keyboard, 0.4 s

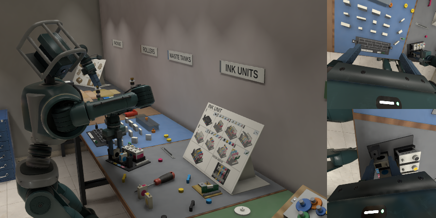R -261 649 1614, 0 100 0, 72 0 69, 37. L -395 384 1978, 36 93 -1, 37 -16 -91, 110. Base. Camera 703, -1 27 96, 100 4 0

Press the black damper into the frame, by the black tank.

R> f16 s1 x12
